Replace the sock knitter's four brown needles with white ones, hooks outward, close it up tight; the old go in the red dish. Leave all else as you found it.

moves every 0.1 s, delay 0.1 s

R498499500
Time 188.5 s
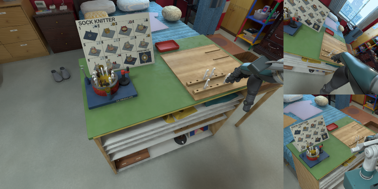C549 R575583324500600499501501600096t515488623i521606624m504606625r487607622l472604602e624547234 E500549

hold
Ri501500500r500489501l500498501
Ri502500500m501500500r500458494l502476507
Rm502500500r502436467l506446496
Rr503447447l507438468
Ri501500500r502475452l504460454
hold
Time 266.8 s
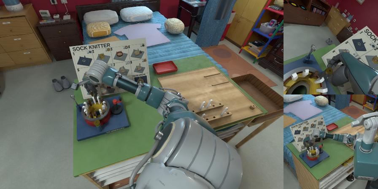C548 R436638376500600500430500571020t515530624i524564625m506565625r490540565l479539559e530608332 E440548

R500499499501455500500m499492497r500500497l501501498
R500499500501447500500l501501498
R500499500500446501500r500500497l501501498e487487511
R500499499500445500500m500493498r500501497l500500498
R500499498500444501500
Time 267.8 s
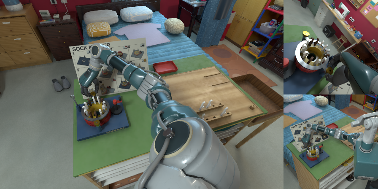C548 R436638376500600500435500424018t516531624i523564625m506564625r490541557l479541552e507594341 E440548

hold
Rt500516495r500501499
R501499497
hold
Rt500507498i500496499m500497499
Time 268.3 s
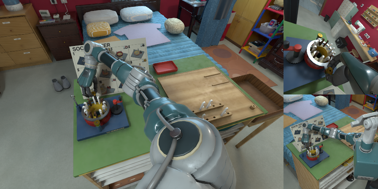C548 R436638376500600500460500408018t515530624i523563625m506564625r490542556l478542551e497589341 E440548

Rt501500500i500501500m500499500r500499500
R500500498500514500500t501499500m500501500
R501500498500535500500t501499500i500502500m500502500
R502499498500551500500t500499500i500503500m500503500
R502499498500556501500t500498500i500504500m500504500
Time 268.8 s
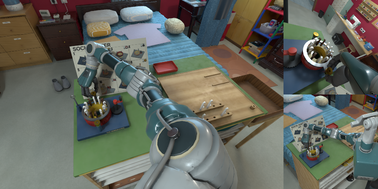C548 R436638376501600500442500418022t516527624i524565625m506565625r490541556l478542551e504592341 E440548

R501499499500557501500i500502500m500502500
R500499499500557501500i500501500m500502500r500500503l500499502
R499498499500556501500t499498500i500501500r500499503l500499503e536512489
R500499498500554501500r500499507l501497504e521518485
R500499498500554501500l501499505
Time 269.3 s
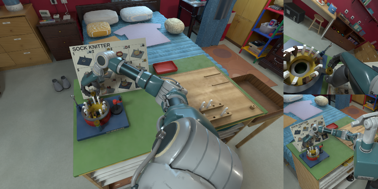C548 R436638376501600500401501511028t516525624i524568625m506569625r490541559l478540553e531603336 E440548

R500500499500556500500
R500499500500545500500r500500502
R500499499500525500500r500500502l500500502
R500499499501508500500
R501499499r500500502
